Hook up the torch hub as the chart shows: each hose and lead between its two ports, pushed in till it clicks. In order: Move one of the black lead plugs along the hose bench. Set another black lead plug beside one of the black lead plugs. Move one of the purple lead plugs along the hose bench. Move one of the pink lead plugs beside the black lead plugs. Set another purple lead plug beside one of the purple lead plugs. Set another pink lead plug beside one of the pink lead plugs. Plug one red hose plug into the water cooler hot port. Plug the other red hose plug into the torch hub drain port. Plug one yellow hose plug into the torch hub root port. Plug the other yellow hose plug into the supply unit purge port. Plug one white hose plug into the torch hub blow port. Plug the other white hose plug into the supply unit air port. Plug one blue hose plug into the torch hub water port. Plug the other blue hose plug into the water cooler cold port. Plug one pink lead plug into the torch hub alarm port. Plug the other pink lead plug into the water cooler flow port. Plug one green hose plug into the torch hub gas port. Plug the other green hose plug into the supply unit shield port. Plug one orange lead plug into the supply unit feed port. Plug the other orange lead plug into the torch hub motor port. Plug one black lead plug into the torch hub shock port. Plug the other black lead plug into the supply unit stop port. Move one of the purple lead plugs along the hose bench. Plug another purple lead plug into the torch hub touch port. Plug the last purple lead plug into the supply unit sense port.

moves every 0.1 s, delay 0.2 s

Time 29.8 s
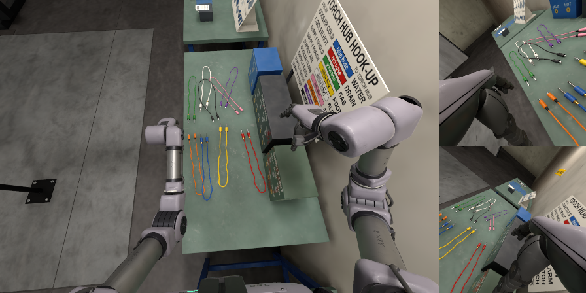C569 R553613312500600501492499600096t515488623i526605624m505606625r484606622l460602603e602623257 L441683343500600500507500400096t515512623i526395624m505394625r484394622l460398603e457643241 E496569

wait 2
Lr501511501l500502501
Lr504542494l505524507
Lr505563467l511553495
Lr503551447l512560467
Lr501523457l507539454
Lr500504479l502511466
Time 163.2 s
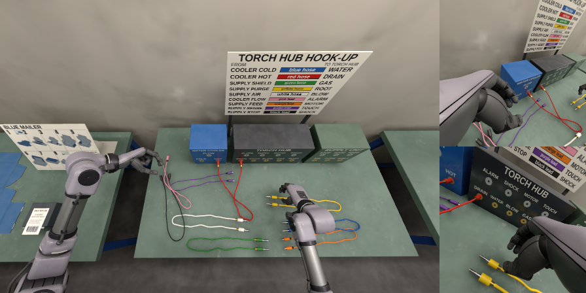C564 R572694285487599504505497600023t515528624i522566625m505566625r489540566l473537559e573644177 L437647303563572471473486405023t515472624i522434625m505434625r489460566l473462559e384630215 E500564

R499507500
R499514501
R497519501500501500500
R495521502500502500500
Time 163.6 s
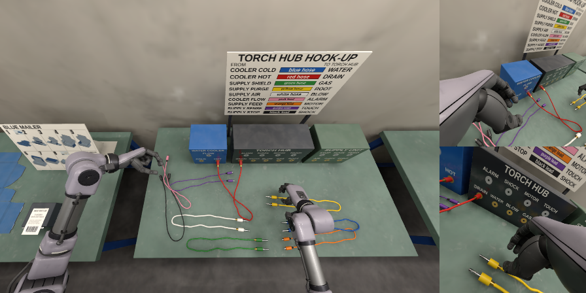C564 R572697285487599504505497600023t515528624i522566625m505566625r489540566l473537559e572645178 L437647303563572471473486405023t515472624i522434625m505434625r489460566l473462559e384630215 E500564

R495523502500502500500
R496523501
R498522500500501500500
R499520500
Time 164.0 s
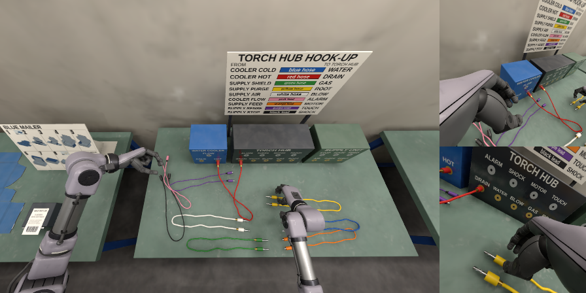C564 R570706285487599504507497600023t515528624i522566625m505566625r489540566l473537559e566647180 L437647303563572471473486405023t515472624i522434625m505434625r489460566l473462559e384630215 E500564

R500515501
R500510500
R500505500
hold
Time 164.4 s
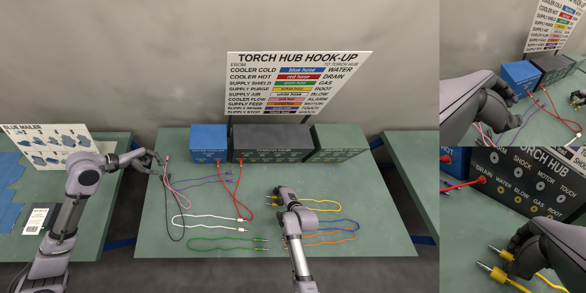C564 R570713286486599504508497600023t515528624i522566625m505566625r489540566l473537559e564647181 L437647303563572471473486405023t515472624i522434625m505434625r489460566l473462559e384630215 E500564

R500501499500500500500
hold
Rt500502500i500498500m500499500
Rt500505500i500495500m500496500
hold
R500502500t500505500i500495500m500496500
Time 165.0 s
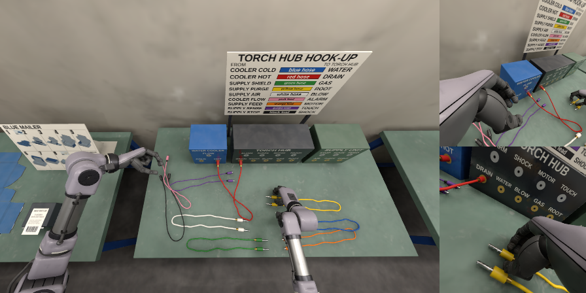C564 R570713286486599505508497600021t515529624i522564625m505565625r489540566l473537559e564647181 L437647303563572471473486405023t515472624i522434625m505434625r489460566l473462559e384630215 E500564

Rt500505500i500495500m500496500
Rt500505500i499495500m500496501
Rt500500499i500499499m500496500
Rt500500499i500500499m500495500
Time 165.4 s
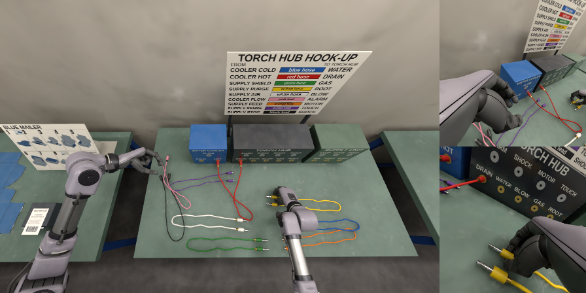C564 R570713286486599505508497600012t515532625i522559626m505559625r489540566l473537559e564647181 L437647303563572471473486405023t515472624i522434625m505434625r489460566l473462559e384630215 E500564

Rm500495500
Rt500502500m500501500
Rt501516495i499493498m500495497r500500499l500500499
Rt503530488i499486495m500489493r500500497l500500497
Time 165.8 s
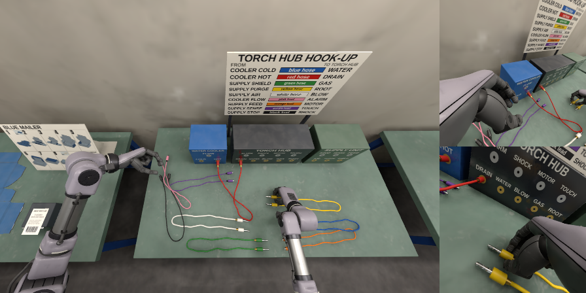C564 R570713286487599505508496600013t515530625i522560625m505556625r489540566l473537559e564648181 L437647303563572471473486405023t515472624i522434625m505434625r489460566l473462559e384630215 E500564

Rt505537482i498481492m500483491
Rr500500497
Rr500500497l500500498
Rl500500498
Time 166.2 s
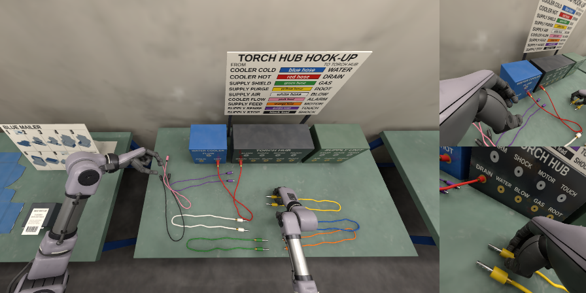C564 R570713286487599505508496600008t515535624i521559625m505556624r489540562l473537556e564648181 L437647303563572471473486405023t515472624i522434625m505434625r489460566l473462559e384630215 E500564

Rt505535483m500483491r500500497l500500498
Ri498481492r500501497l500501498
R500500499t504533484i498482493m500484492l500501498
R502492500t503528489i499484495m500487494r500501498l500501498
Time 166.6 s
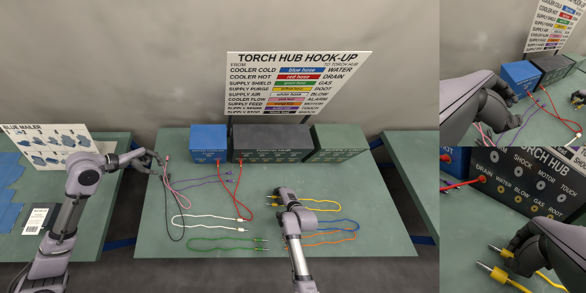C564 R570713286486599505508496600008t515535624i522559625m505556625r488540558l473538554e564648181 L437647303563572471473486405023t515472624i522434625m505434625r489460566l473462559e384630215 E500564

R506483502500501500500t503524491i499486496m500488495r500501498l500501498
R515474508498506500500t503522492i499487495m500489495
R523470513495512501500t503521492i499487495m500489495r500501499l500501499
R526473515494517502500t502520494i499488496r500502499l500501499
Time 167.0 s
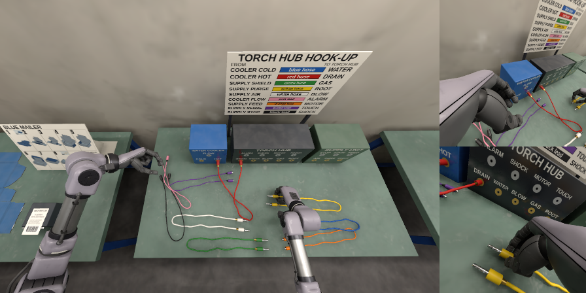C564 R574705288486599503514499599008t515534624i521559626m505556625r488542556l472539552e568647181 L437647303563572471473486405023t515472624i522434625m505434625r489460566l473462559e384630215 E500564

R526478514493520502500t502519494i499489496m500490496
R524483513492522502500t502518494m500491496
R522486513492522503500
R522489513492523504500i499490497
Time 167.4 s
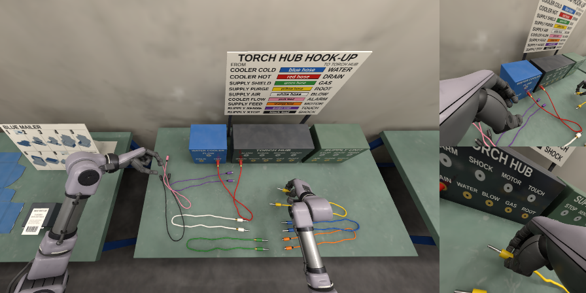C564 R585696293483598498542510590009t514534625i521558626m505556626r488543555l472540551e576647189 L437647303563572471473486405023t515472624i522434625m505434625r489460566l473462559e384630215 E500564

R521490511492523504500t502518494
R520492511492523505500
R520493511493523505500m500491496
R521495510494523506500t502517494
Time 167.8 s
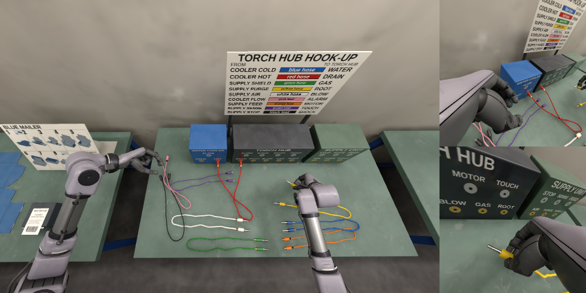C564 R593692298474596494568523569009t514534625i521558626m505556626r488543555l472540551e581648200 L437647303563572471473486405023t515472624i522434625m505434625r489460566l473462559e384630215 E500564

R520498509494524507500
R514505507495524507500
R505512506496523507500
R498518507496524508500
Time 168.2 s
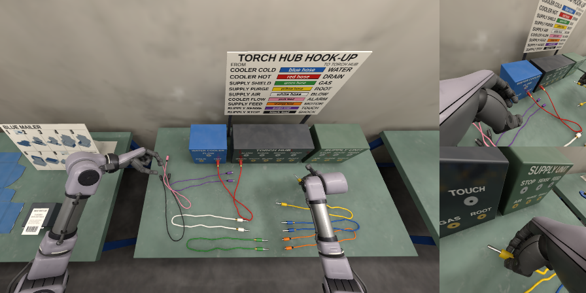C564 R600692301464593497583534544009t514533625i521558626m505556626r488543555l472540551e586646209 L437647303564572472473486405023t515472624i522434625m505434625r489460566l473462559e384630215 E500564

R495519510497523508500
R495517514498521507500
R497514515499518506500
R499511513500513505500
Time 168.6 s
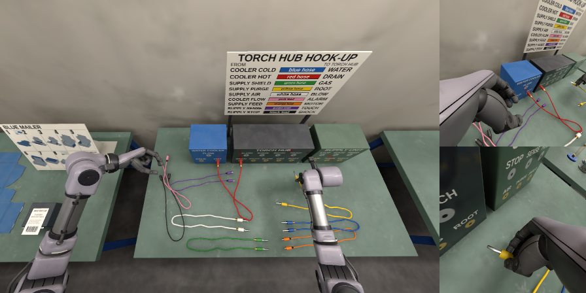C564 R598700306453588507588546513009t514533625i521558626m505556626r488543555l472540551e582647217 L437647303563572471473486405023t515472624i522434625m505434625r489460566l473462559e384630215 E500564

R500508510500508503500
R500504505500504501500
hold
hold
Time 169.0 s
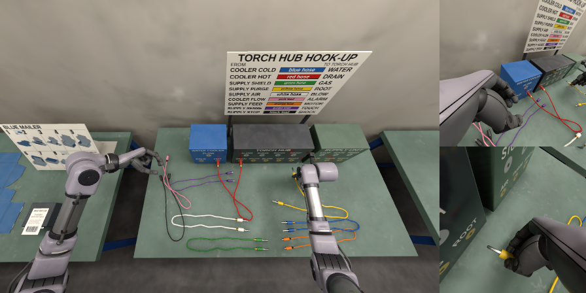C564 R598703310450586514587550501009t514533625i521558626m505556626r488543555l472540551e580647223 L437647303563572471473486405023t515472624i522434625m505434625r489460566l473462559e384630215 E500564

hold
hold
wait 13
R500500506499502500500
R500500513499504500500
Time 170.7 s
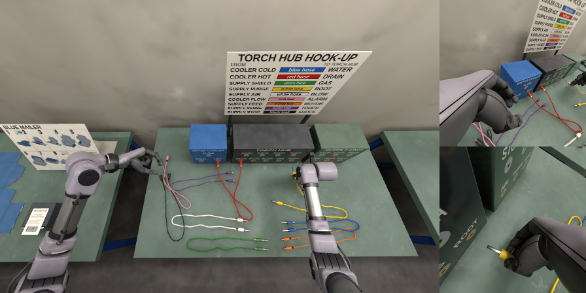C564 R597703310450586514587550501009t514533625i521558626m505556626r488543555l472540551e580647223 L437647303563572471473486405023t515472624i522434625m505434625r489460566l473462559e384630215 E500564

R500499518499505500500
R500499519499504500500
R500499515
R500499512
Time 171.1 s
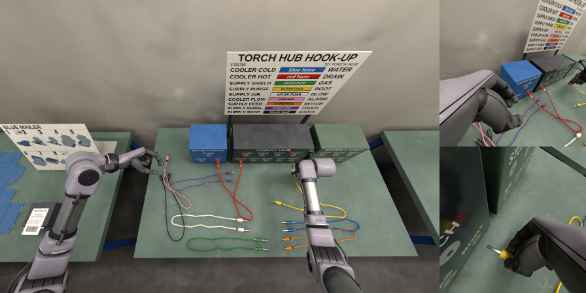C564 R598703316451586515586550496009t514533625i521558626m505556626r488543555l472540551e577646230 L437647303563572471473486405023t515472624i522434625m505434625r489460566l473462559e384630215 E500564

R500500508
R500500508
R500500506
R500500505
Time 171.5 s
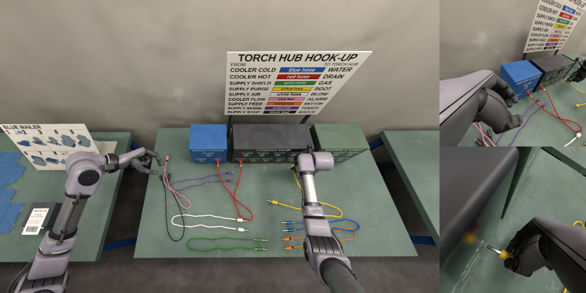C564 R598703321451586515586550495009t514533625i521558626m505556626r488543555l472540551e576645235 L437647303563572471473486405023t515472624i522434625m505434625r489460566l473462559e384630215 E500564

hold
hold
hold
R500498504502500500500t503526490i499486495m500487494r500499501l500500501
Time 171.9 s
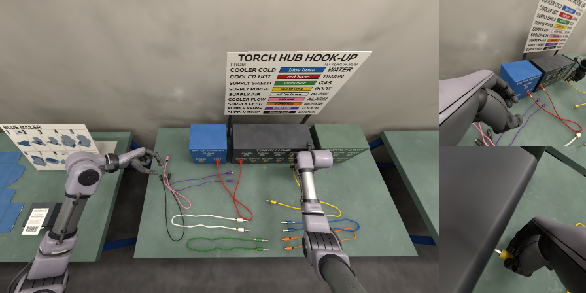C564 R598703322451586515586550495009t514533625i521558626m505556626r488543555l472540551e576644237 L437647303563572471473486405023t515472624i522434625m505434625r489460566l473462559e384630215 E500564

R500497508503500500500t505538482i498480491m500482490
R499496511503500500500t506539481i498479491m500481489
R499496514
R499497514t506539480i498479490l500500499
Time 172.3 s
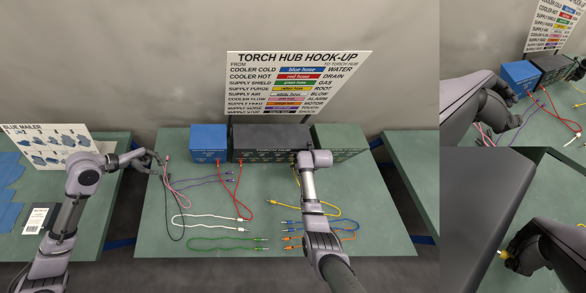C564 R598702324451586517586550496007t514535625i521558626m505556626r488543556l472540552e576644238 L437647303563572471473486405023t515472624i522434625m505434625r489460566l473462559e384630215 E500564

R499496515502500500500i498478490m500480489
R498496517
R498497516
hold
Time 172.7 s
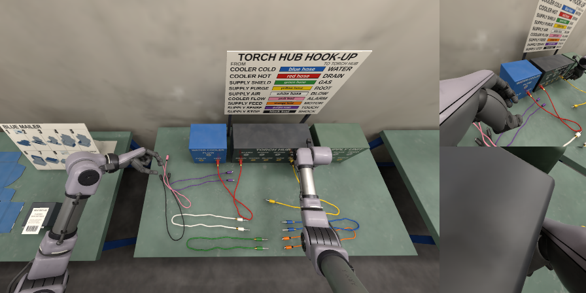C564 R598702328451586517587550496007t513535624i521558626m505556626r488543556l472540551e575643241 L437647303563572471473486405023t515472624i522434625m505434625r489460566l473462559e384630215 E500564

R499496511
hold
hold
R499499506500500500500t506536483i498481492m500482490l500500501
R499501501499500500500t504520493i499492496m500493495r500499504l500499504
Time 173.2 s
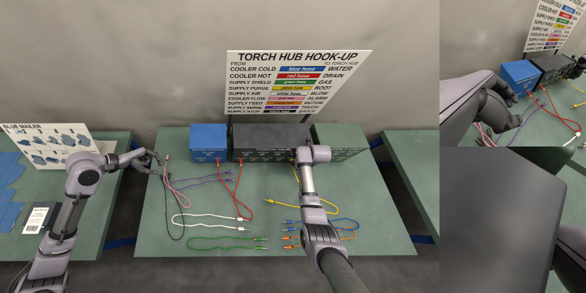C564 R598702328451586517587550495007t513535625i521557626m505556626r488543556l472540551e575642243 L437647303563572471473486405023t515472624i522434625m505434625r489460566l473462559e384630215 E500564

R499501501499500500500t503501499i500504499m500505499r500497507l501497506
R500501501t502494500i501508500m500510500r500499506l500499505
R501499500t502493500i501508500m500510500r500499506l500499505
R502496497t501493500
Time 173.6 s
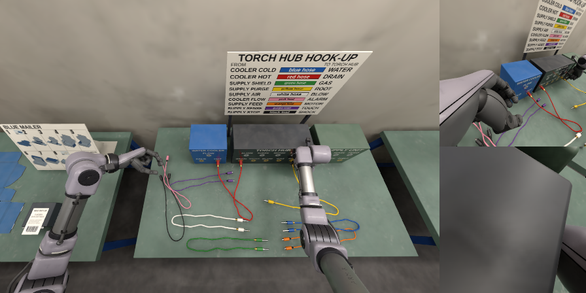C564 R598703328451586516586550495013t514533624i522561625m505560625r489540562l473538556e575642242 L437647303563572471473486405023t515472624i522434625m505434625r489460566l473462559e384630215 E500564

R504489486500499500500t500497500i500502500m500502500
R506482475500497499500t499500500
R503481464500493497500t500501500i500499500m500499500
R496484459500488495500
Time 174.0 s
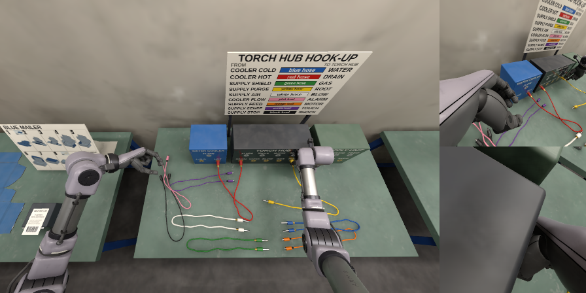C564 R599698322452586515587549496025t515527624i522566626m505567625r489540566l473538559e578644236 L437647303563572471473486405023t515472624i522434625m505434625r489460566l473462559e384630215 E500564

R488489461500484493500
R484492467501482492500
R482495471501481492500
R483497472502481492500
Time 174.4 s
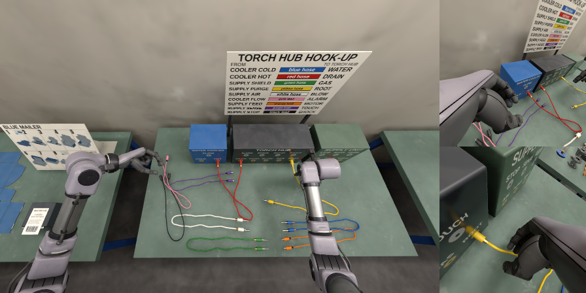C564 R595692305460592505590538518023t515528624i522566625m505566625r489540566l473538559e578648218 L437647303563572471473486405023t515472624i522434625m505434625r489460566l473462559e384630215 E500564

R484498471503481492500
R484499469503481492500
R484500468504481493500
R484500469505481493500
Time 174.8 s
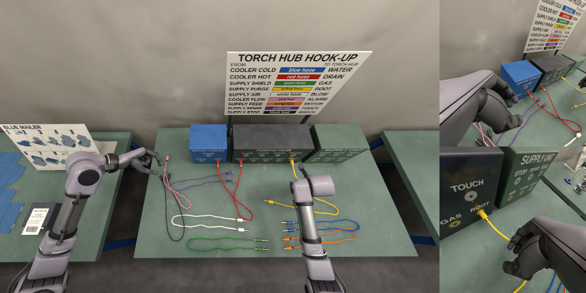C564 R588692292471596499586526545023t515528624i522566625m505566625r489540566l473538559e572650202 L437647303563572471473486405023t515472624i522434625m505434625r489460566l473462559e384630215 E500564

R485500469505482493500
R485500468505482494500
R485501467506482494500
R484502466507482495500
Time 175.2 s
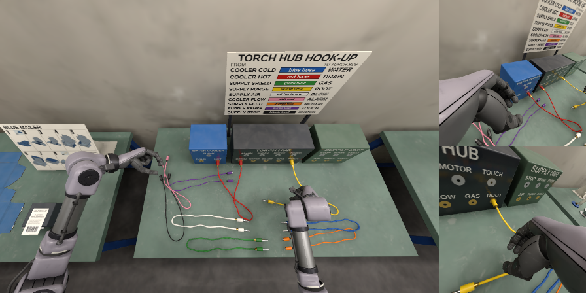C564 R583692280480598500574515565023t515528624i522566625m505566625r489540566l473538559e566648182 L437647303563572471473486405023t515472624i522434625m505434625r489460566l473462559e384630215 E500564

R483503464507482496500
R484503463507483496500
R485503465506486497500
R486504468505488498500
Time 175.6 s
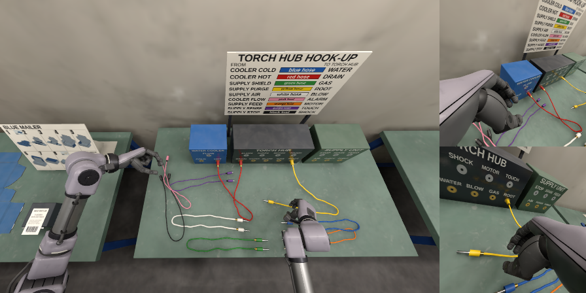C564 R577692265487599505555503583023t515528624i522566625m505566625r489540566l473538559e559639161 L437647303563572471473486405023t515472624i522434625m505434625r489460566l473462559e384630215 E500564

R489503475504492499500
R492503483502495499500
R496502492
hold
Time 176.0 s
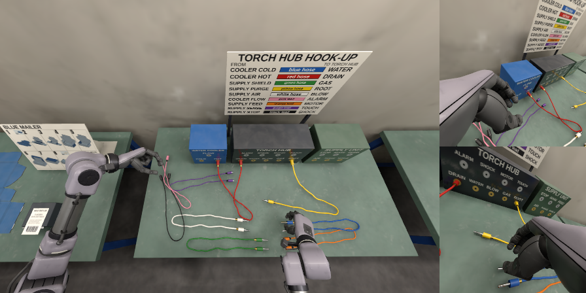C564 R572694254489599509544496590023t515528624i522566625m505566625r489540566l473538559e555630150 L437647303563572471473486405023t515472624i522434625m505434625r489460566l473462559e384630215 E500564

hold
hold
B500500501
B503497511
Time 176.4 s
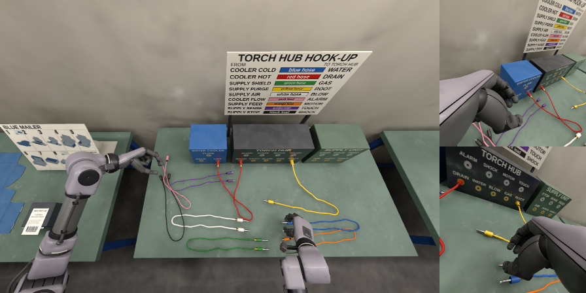C564 R572694254489599509543497590023t515528624i522566625m505566625r489540566l473538559e554629149 L437647303563572471473486405023t515472624i522434625m505434625r489460566l473462559e384630215 E500564

B509490528
B515483546
B518480556
B518480556
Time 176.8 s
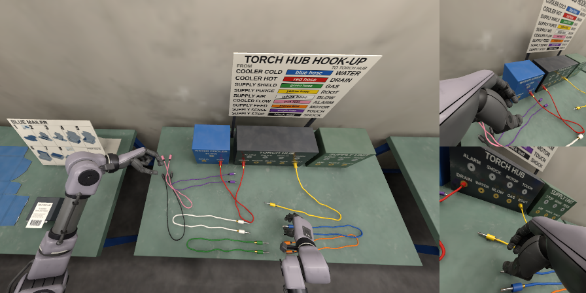C564 R572694254489599509544497590023t515528624i522566625m505566625r489540566l473538559e554630149 L437647303563572471473486405023t515472624i522434625m505434625r489460566l473462559e384630215 E500564

B515484546
B510489530
hold
hold
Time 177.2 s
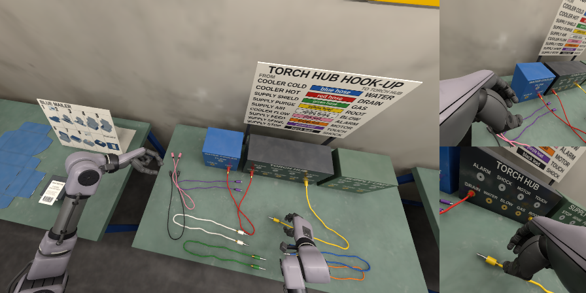C564 R572694254489599509544497590023t515528624i522566625m505566625r489540566l473538559e554630149 L437647303564572472473486405023t515472624i522434625m505434625r489460566l473462559e384630215 E500564

hold
hold
hold
hold
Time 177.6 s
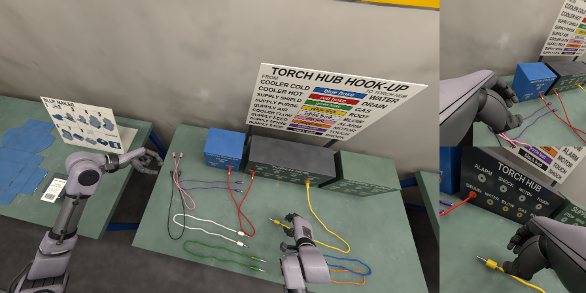C564 R572694254489599509544497590023t515528624i522566625m505566625r489540566l473538559e554630149 L437647303563572471473486405023t515472624i522434625m505434625r489460566l473462559e384630215 E500564

R499507500
R498514501500499500500
R496518503500498500500
R495521504500498500500
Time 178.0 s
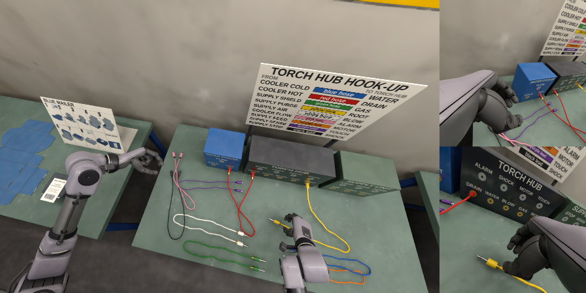C564 R571698254489599509543497590023t515528624i522566625m505566625r489540566l473538559e554630150 L437647303563572471473486405023t515472624i522434625m505434625r489460566l473462559e384630215 E500564

R494523503500498500500
R495523502
R497522501500499500500
R499520501
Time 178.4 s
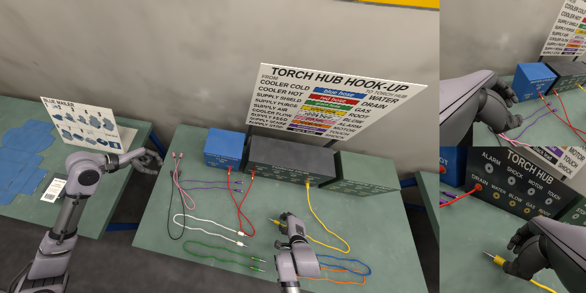C564 R569707256489599508541497591023t515528624i522566625m505566625r489540566l473538559e552633153 L437647303563572471473486405023t515472624i522434625m505434625r489460566l473462559e384630215 E500564

R500515500
R500510500
R500505500
hold
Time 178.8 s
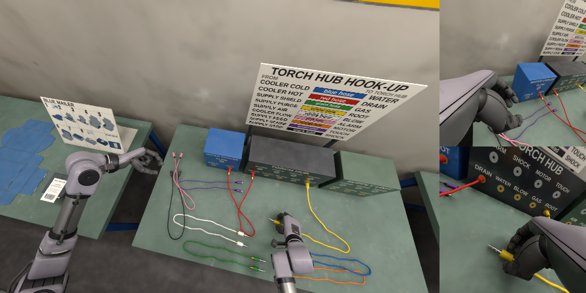C564 R569713256489599508540497592023t515528624i522566625m505566625r489540566l473538559e552635156 L437647303563572471473486405023t515472624i522434625m505434625r489460566l473462559e384630215 E500564

Rt500501500
hold
Rt500502500i500498500m500499500
Rt500505500i499495500m500496500
Ri499495500
Rt500506500i499494500m500496500
Rt500507500i499494500m500495501
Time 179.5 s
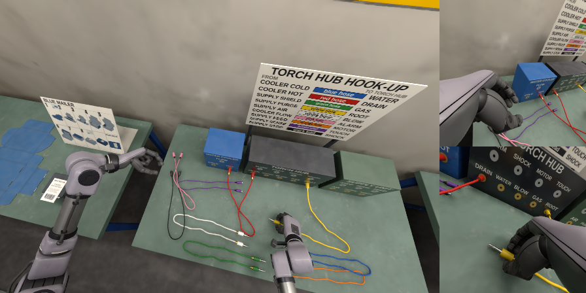C564 R569713256489599508540497592020t515528625i522563626m505563625r489540566l473538559e552635156 L437647303563572471473486405023t515472624i522434625m505434625r489460566l473462559e384630215 E500564

Rt500507499i499494499m500496500
Rt500503499i500499499m500495500
Rm500494500
hold
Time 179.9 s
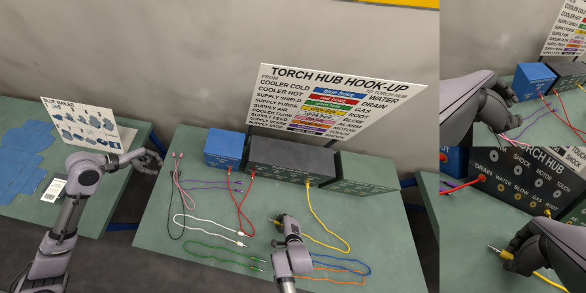C564 R569713256489599508540497592012t515531625i521558626m505558625r489540566l473538559e552635156 L437647303563572471473486405023t515472624i522434625m505434625r489460566l473462559e384630215 E500564

Rt502517495i499492497m500495497r500500499l500500499
Rt503531488i499486495m500491494r500500497l500500498
Rt505540480i498481492m500485490l500500497
R500501499t505538482i498480492m500484491r500500497
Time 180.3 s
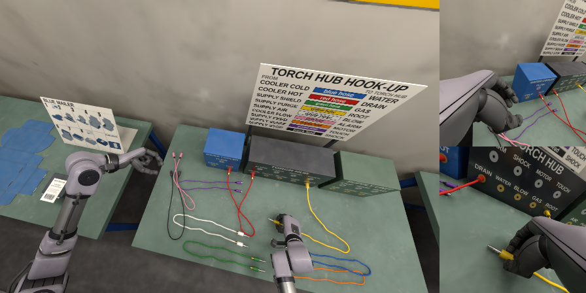C564 R569713256489599509540496592009t515533624i521558625m505556625r489540565l473538558e552635156 L437647303563572471473486405023t515472624i522434625m505434625r489460566l473462559e384630215 E500564

Rr500500497l500500498
Rl500500498
Rt505537481i498479491m500483491r500500497l500500498
R500500500t505535484i498480492m500484492r500501497l500500498
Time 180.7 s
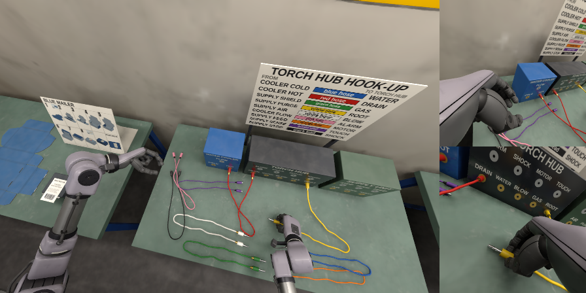C564 R569713256489599509540496592008t514535624i521558626m505556625r489540561l473538555e552635156 L437647303563572471473486405023t515472624i522434625m505434625r489460566l473462559e384630215 E500564

R502492501t504530487i499483493m500486493l500501498
R505482506t504526489i499484494m500488494r500501498l500501498
R514471516t503524491i499485495m500489495r500501498l500501498
R524465527t503522492i499486495m500490495
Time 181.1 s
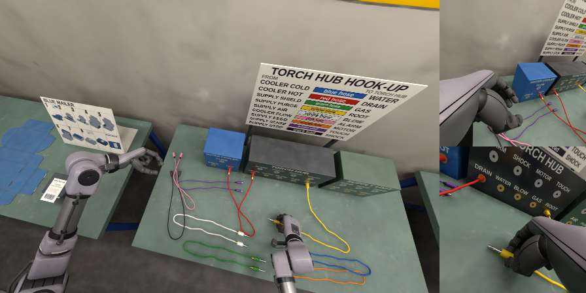C564 R569711256489599509540497592008t514535624i521558626m505556625r488541558l473538553e553635155 L437647303563572471473486405023t515472624i522434625m505434625r489460566l473462559e384630215 E500564

R534465535500501500500t503520493i499487496r500501499l500501499
R540472536499503501500i499488496m500491496r500501499
R545477533498505501500t503519494l500501499
R549481528498506501500t502519494
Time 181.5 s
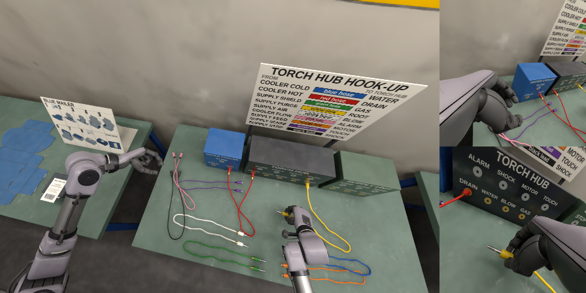C564 R583696270488599508542497591009t514534625i521558626m505556625r488542556l472539551e575637163 L437647303563572471473486405023t515472624i522434625m505434625r489460566l473462559e384630215 E500564

R552487521497509501500i499489496m500492496
R553492514496511501500t502519494
R550496507495514502500
R548499500495516503500t502518494
